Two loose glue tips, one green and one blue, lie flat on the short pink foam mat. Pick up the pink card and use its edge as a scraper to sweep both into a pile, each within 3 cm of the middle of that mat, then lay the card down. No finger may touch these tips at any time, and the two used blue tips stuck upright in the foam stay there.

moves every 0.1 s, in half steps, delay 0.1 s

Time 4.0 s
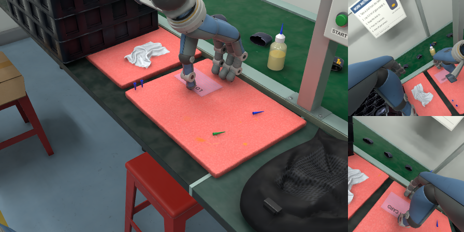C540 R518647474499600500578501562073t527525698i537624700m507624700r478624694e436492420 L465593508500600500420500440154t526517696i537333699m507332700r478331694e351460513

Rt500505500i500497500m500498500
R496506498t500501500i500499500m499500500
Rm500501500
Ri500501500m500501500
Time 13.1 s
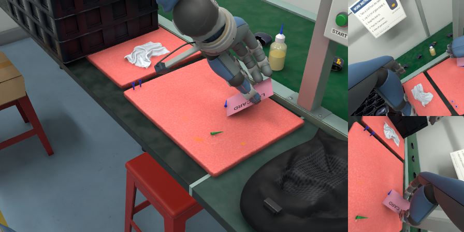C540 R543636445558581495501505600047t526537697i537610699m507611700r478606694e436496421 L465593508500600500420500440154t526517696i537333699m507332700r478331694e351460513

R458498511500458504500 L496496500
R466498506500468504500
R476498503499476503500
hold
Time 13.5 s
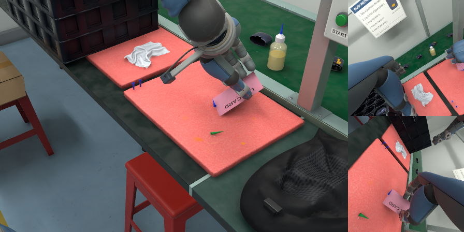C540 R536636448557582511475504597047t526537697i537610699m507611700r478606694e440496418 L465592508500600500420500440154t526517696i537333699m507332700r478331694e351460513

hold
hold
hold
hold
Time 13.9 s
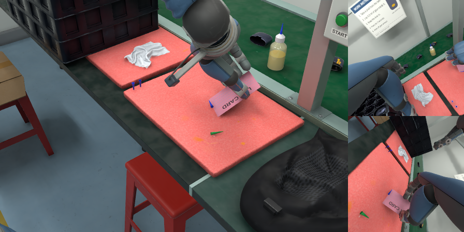C540 R535637449556582513471504596047t526537697i537610699m507611700r478606694e441496417 L465592508500600500420500440154t526517696i537333699m507332700r478331694e351460513

hold
R501486502
R507476500500502500500
R515464494500512500500
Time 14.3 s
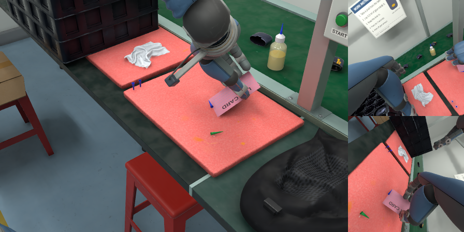C540 R535637449556582513471504596047t526537697i537610699m507611700r478606694e441496417 L465592508500600500420500440154t526517696i537333699m507332700r478331694e351460513

R518458483500526500500
R512466470500538500500
R506474462500546500500
R497486455500550500500
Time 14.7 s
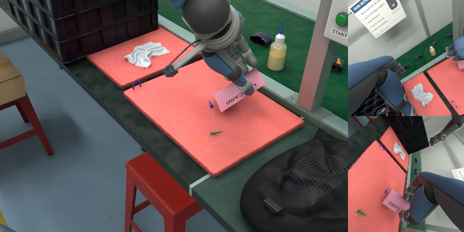C540 R538631446557582506484504599047t526537697i537610699m507611700r478606694e438490418 L465592508500600500420500440154t526517696i537333699m507332700r478331694e351460513

R495492452499552498500e479484515
R492494451499552498500e483480507
R491496452499552498500e489478502
R489496453500552500500e488482503
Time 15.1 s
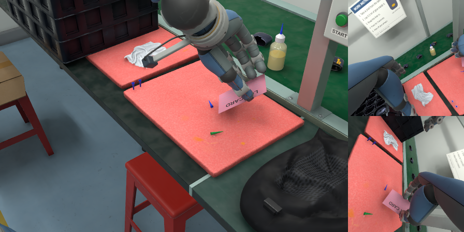C540 R538630438557582492509504600047t526537697i537610699m507611700r478606694e434487420 L465592508500600500420500440154t526517696i537333699m507332700r478331694e351460513

R484496454500550500500e487486505
R484496454498550501500e486490508
R483496455498550501500e484494512
R483496455497552499500e475502521
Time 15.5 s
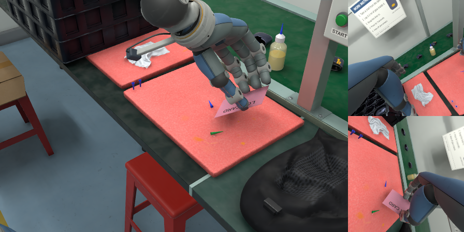C540 R537630430552582477536503593047t526537697i537610699m507611700r478606694e431483421 L465593508500600500420500440154t526517696i537333699m507332700r478331694e351460513

R481496456499552498500e472512528
R480496458499552498500e466516534
R480494458499550498500e462522538
R480494458497552499500e456534547
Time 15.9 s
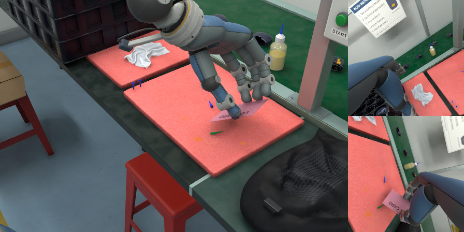C540 R534630421542582461564503577047t526537697i537609699m507611700r478606694e425482426 L465593508500600500420500440154t526517696i537333699m507332700r478331694e351460513

R479496461497550499500e448544554
R482496469497542499500e451550552
R483494480499532498500e462544541
R486494485499524498500e475536529
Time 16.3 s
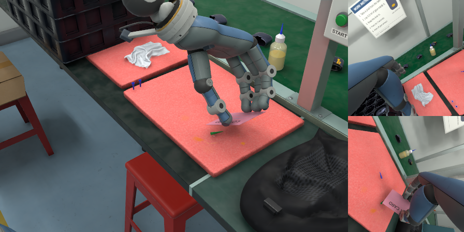C540 R531630415531582452581504559047t526537697i537609699m507611700r478606694e419484431 L465592508500600500420500440154t526517696i537333699m507332700r478331694e351460513

R489494485499520498500e487526517
R491496484499520498500e495526512
R490496483499520498500e498522508
R489496481498520501500e498520508
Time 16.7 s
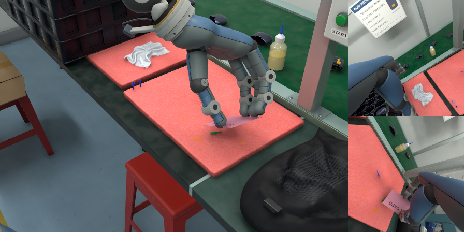C540 R529630412525582448588503548047t526537697i537610699m507611700r478606694e416486433 L465592508500600500420500440154t526517696i537333699m507332700r478331694e351460513

R487496482498520501500e500520507
R490496483500520500500e506518503
R488498484500520500500e517508493
R485500479499526498500e555484459
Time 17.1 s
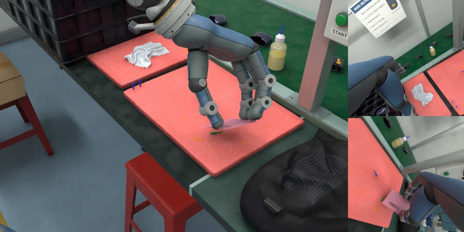C540 R528630410519582446592504538047t526537697i537610699m507611700r478606694e416486434 L465592508500600500420500440154t526517696i537333698m507332700r478331694e351460513

R479498473499536498500e590464424
R476504468500546500500e607466409
R474510464501548502500e600488418
R477520469502540503500
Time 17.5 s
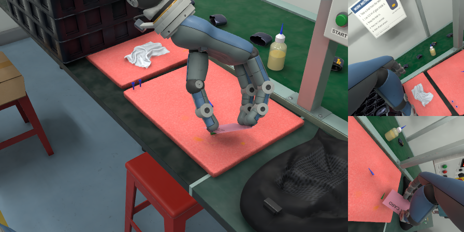C540 R525630406511581443598502522047t526537697i537610699m507611700r478606694e423483428 L465592508500600500420500440154t526517696i537333698m507332700r478331694e351460513

R482524478501528502500
R488520488
hold
R496502498
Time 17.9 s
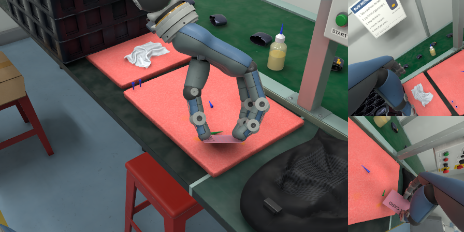C540 R522634402499581442600503503047t526537697i537610699m507611700r478606694e432484421 L465593508500600500420500440154t526517696i537333699m507332700r478331694e351460513

hold
hold
hold
hold
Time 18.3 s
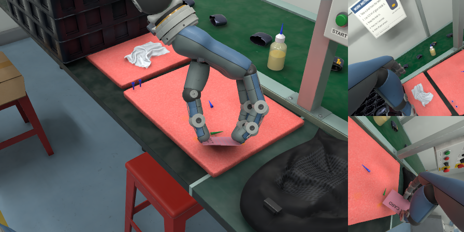C540 R522635402499582442600503503047t526537697i537610699m507611700r478606694e432484421 L465592508500600500420500440154t526517696i537333699m507332700r478331694e351460513

R498496501
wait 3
R499502505
R501508513501500502500
R501508534
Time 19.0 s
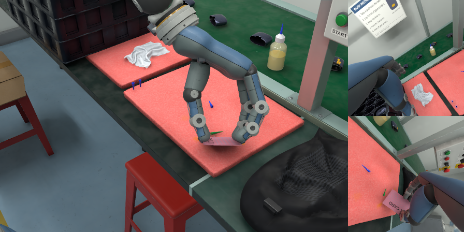C540 R522635402499582442600503503047t526537697i537610699m507611700r478606694e432484421 L465592508500600500420500440154t526517696i537333699m507332700r478331694e351460513

R503504552500496500500
R501498569502492499500
R502496575502486499500e496526514
R501496576502484499500
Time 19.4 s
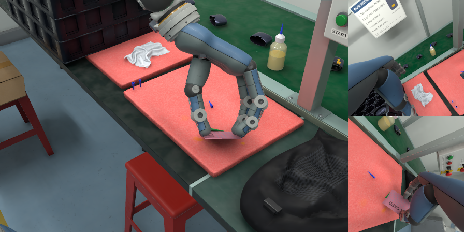C540 R523636410499582442600504505047t526537697i537610699m507611700r478606694e433486421 L465593508500600500420500440154t526517696i537333699m507332700r478331694e351460513

R499498577502482499500
R498496575502484499500
R496496572500484500500e508524502
R496496565500486500500e518522492
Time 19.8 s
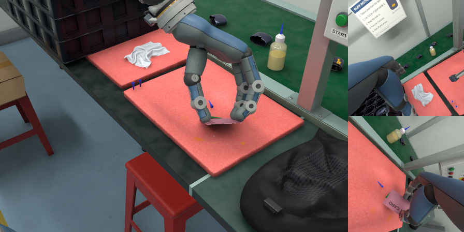C540 R524636422505582443599504513047t526537697i537610699m507611700r478606694e431488423 L465592508500600500420500440154t526517696i537333699m507332700r478331694e351460513

R496496556500488500500e519518489
R497496541502490499500
R495496531
hold
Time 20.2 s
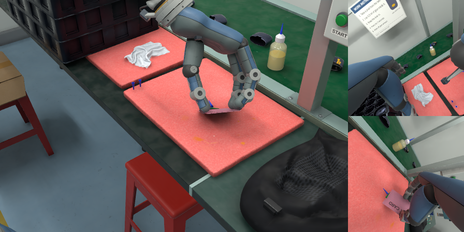C540 R524636431509582443598504520047t526537697i537610699m507611700r478606694e432489423 L465592508500600500420500440154t526517696i537333699m507332700r478331694e351460513

hold
hold
R498496501500498500500
hold
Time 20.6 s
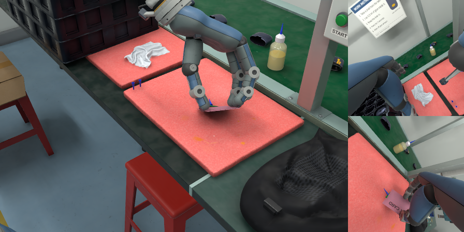C540 R524636432509582443598504521047t526537697i537610699m507611700r478606694e431489423 L465592508500600500420500440154t526517696i537333699m507332700r478331694e351460513

R497496499
hold
R497488495
R498478492503500501500
R496468498508494502500
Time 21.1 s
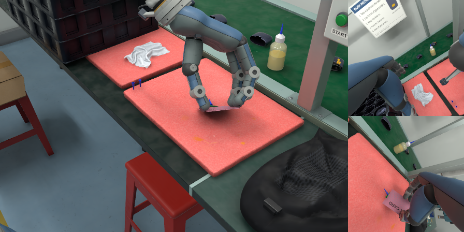C540 R524636432509582443598504521047t526537697i537610699m507611700r478606694e431489423 L465592508500600500420500440154t526517696i537333699m507332700r478331694e351460513

R493464511515488503500
R487476533525480504500e508460474
R483488558532476507500e511470475
R479504575536472509500e514486480
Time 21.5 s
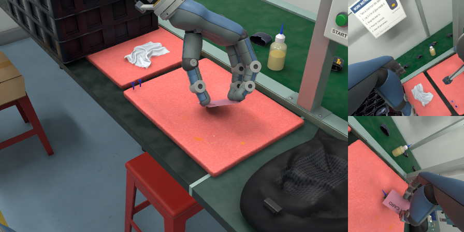C540 R523632435512587451596503529047t526537697i537610699m507611700r478606694e430480421 L465592508500600500420500440154t526517696i537333699m507332700r478331694e351460513

R480512584538470513500e515500486
R480516584536470514500e536506470
R480516584537472515500e573510434
R482518587538472517500
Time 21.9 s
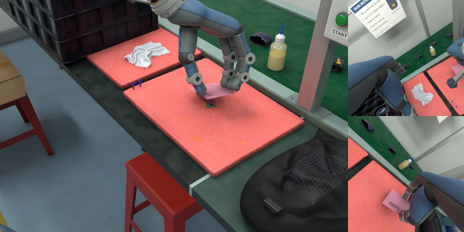C540 R521634447513594468590502543047t526537697i537610699m507611700r478606694e431478419 L465593508500600500420500440154t526517696i537333699m507332700r478331694e351460513

R484520591538472517500
R489524592539472519500
R490530589536474518500
R496536568529480513500
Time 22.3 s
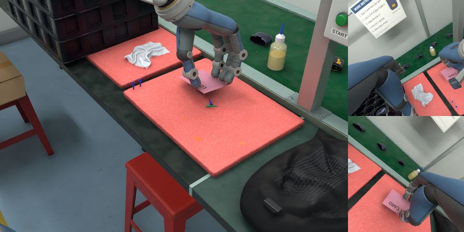C540 R518638462507599487583501556047t526537697i537610699m507611700r478606694e446480404 L465592508500600500420500440154t526517696i537333699m507332700r478331694e351460513

R498540543519488509500
R500534521
R500526507
R501514502
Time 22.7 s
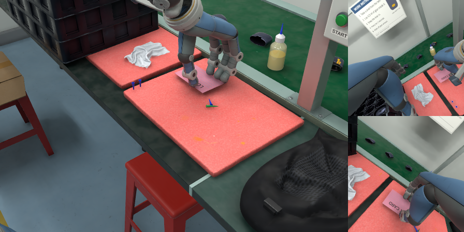C540 R517645472501600499577500564047t526537697i537610699m507611700r478606694e455490394 L465593508500600500420500440154t526517696i537333699m507332700r478331694e351460513

hold
hold
R497498499502500499500
R497498499
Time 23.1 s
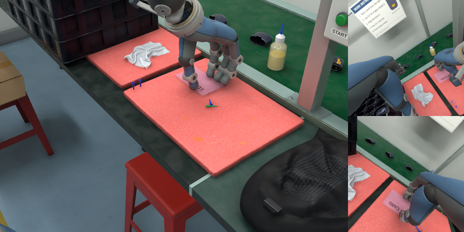C540 R518647472501600500577499564047t526537697i537610699m507611700r478606694e458493392 L465592508500600500420500440154t526517696i537333699m507332700r478331694e351460513

hold
hold
hold
Rt500502500i500501500m500500499r500503500
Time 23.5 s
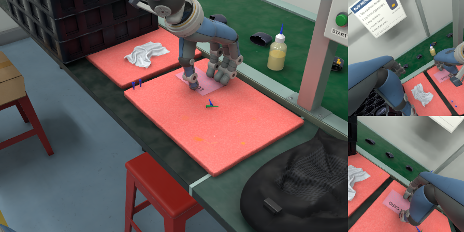C540 R518647473501600501577499564047t526537697i537609699m507611700r478606694e458493391 L465592508500600500420500440154t526517696i537333699m507332700r478331694e351460513

Rt500497500i500506500m500505500r500509500
Rt500493500i500510500m500508500r500514500
Rt500492500i500509500m500508500
Rt500493501
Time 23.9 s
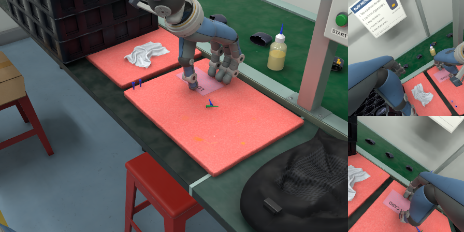C540 R518647473501600501577499564058t526533697i537617699m507617699r478617694e458493391 L465592508500600500420500440154t526517696i537333699m507332700r478331694e351460513

Rt500495501
hold
Rt501494500i500503500m500503500r500503500
R496488498t501485500i500511500m500511500r500512500
R496476498t501479499i500515500m500515500r500516500
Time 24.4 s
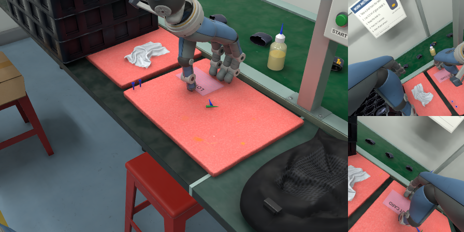C540 R518647473501600501577499564070t527527698i537622699m507622699r478622694e458493391 L465592508500600500420500440154t526517696i537333699m507332700r478331694e351460513

R496448498
R495422496t500496500
R484394489t499504500
R470378476e456398505
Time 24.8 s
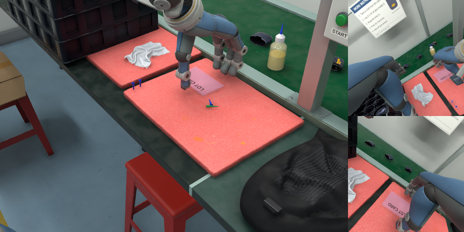C540 R518641473502600501577498564101t527509697i537635699m507636699r478636694e457488390 L465593508500600500420500440154t526517696i537333699m507332700r478331694e351460513

R456376465t500503500e454390492
R450384458e453396488
R451410459
R462436467
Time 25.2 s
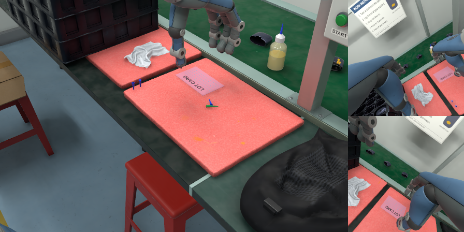C540 R512622469503600502577496564096t527514698i537635699m507636699r478637694e452471385 L465592508500600500420500440154t526517696i537333699m507332700r478331694e351460513

R475464477
hold
hold
hold
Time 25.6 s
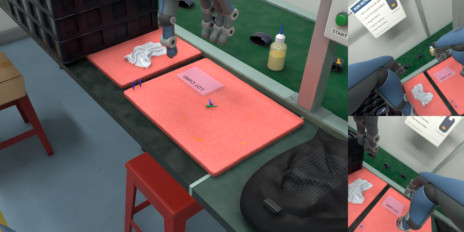C540 R508615465502600502577498564096t527514698i537635699m507636699r478637694e448462382 L465593508500600500420500440154t526517696i537333699m507332700r478331694e351460513

R496496498
hold
hold
hold
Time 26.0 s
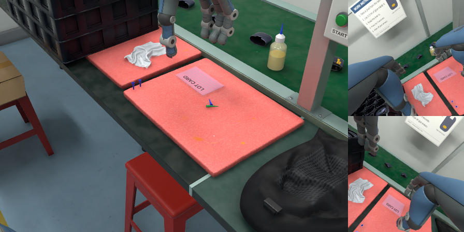C540 R508614465501600501577498564096t527514698i537635699m507636699r478637694e448461383 L465592508500600500420500440154t526517696i537333699m507332700r478331694e351460513

hold
hold
hold
hold
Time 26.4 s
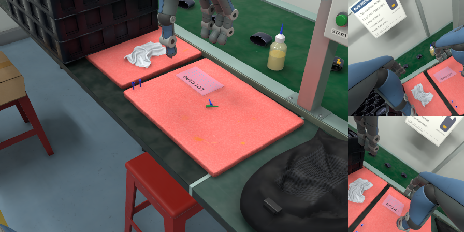C540 R508614465501600501577499564096t527514698i537635699m507636699r478637694e447461383 L465592508500600500420500440154t526517696i537333699m507332700r478331694e351460513

hold
hold
hold
hold
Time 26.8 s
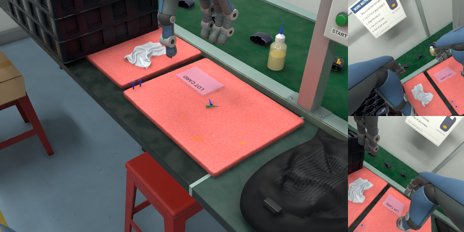C540 R508614465501600501577499564096t527514698i537635699m507636699r478637694e447461383 L465592508500600500420500440154t526517696i537333699m507332700r478331694e351460513

done
